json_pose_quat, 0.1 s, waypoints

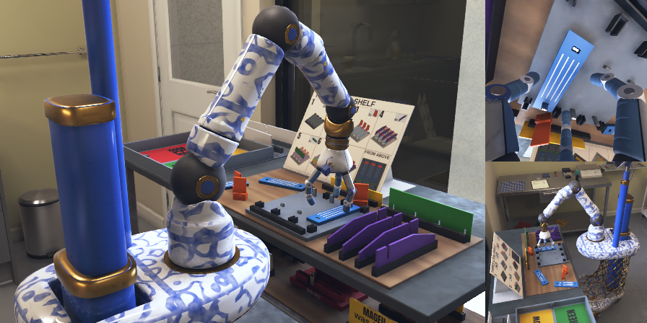R 492 58 61, -1 8 -100, 0 100 8, 87, tips 0 -54 147, 44 25 147, -43 25 147. Base. Camera -420 -849 553, 55 79 -29, 82 -58 -2
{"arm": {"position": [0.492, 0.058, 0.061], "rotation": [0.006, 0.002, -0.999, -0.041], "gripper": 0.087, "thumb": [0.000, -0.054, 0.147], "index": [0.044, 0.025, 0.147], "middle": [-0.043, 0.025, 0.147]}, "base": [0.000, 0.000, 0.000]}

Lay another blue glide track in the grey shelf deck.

{"arm": {"position": [0.506, 0.107, 0.078], "rotation": [-0.057, -0.104, -0.992, -0.050], "gripper": 0.077, "thumb": [0.000, -0.047, 0.146], "index": [0.041, 0.023, 0.147], "middle": [-0.040, 0.023, 0.147]}, "base": [0.000, -0.001, 0.000]}
